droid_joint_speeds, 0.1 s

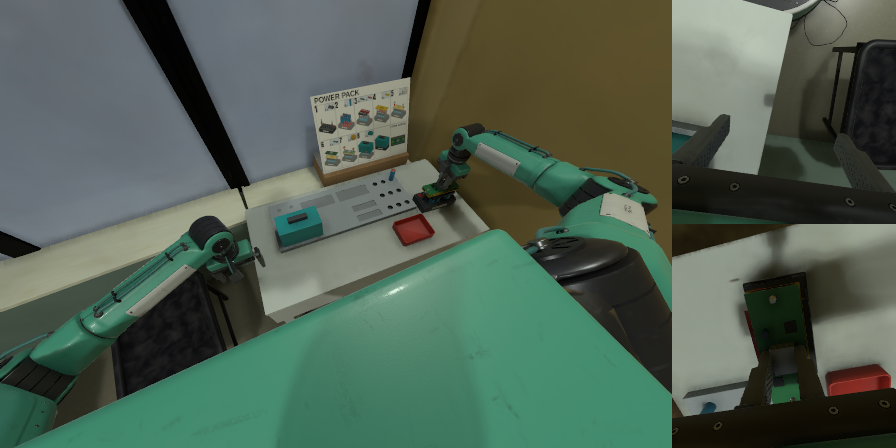R joints 25 69 -35 75 74 -78 -88, 511 -662 851, 0 -1 -100, -100 9 0, 23. L joints 43 34 -68 110 52 -96 67, 473 122 845, 0 0 -100, 0 100 0, 110. Torso joints 716. Base. Camera 119 -31 1494, 50 -23 -83, -41 -91 0

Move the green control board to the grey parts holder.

[-0.01, 0.13, 0.05, 0.17, 0.08, -0.09, 0.07, 1.00, 0.00, 0.01, 0.00, 0.01, 0.00, 0.00, 0.00, 0.00, 0.001, 0.000, 0.000, 0.00]
